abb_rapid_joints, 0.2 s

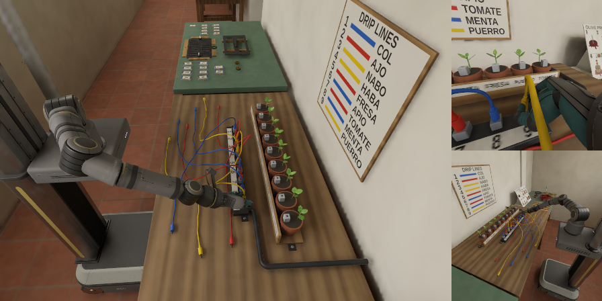R joints 66 82 55 76 18 1 -34, 642 -203 865, 47 54 -70, 79 -61 6, 2, tips 19 28 90, 15 48 91, 6 38 53. Torso joints 593. Base. Camera 547 -718 1613, 4 71 -70, 100 -6 0
MoveAbsJ [65.6,81.8,54.8,76.1,18.4,1.2,-33.8], vmax, fine, tool0;
g_MoveTo 2.3;
Set_thumb [19.3,27.9,90.3];
Set_index [15.5,48.0,90.7];
Set_middle [5.6,37.6,52.8];
Set_torso [592.8];
Set_base [0.0,0.0,0.0];

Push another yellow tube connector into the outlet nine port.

MoveAbsJ [68.8,87.1,59.5,78.0,15.8,-3.3,-36.1], vmax, fine, tool0;
g_MoveTo 0.0;
Set_thumb [17.7,46.4,79.5];
Set_index [19.4,31.7,79.2];
Set_middle [5.6,37.7,52.7];
Set_base [0.0,-0.2,0.0];
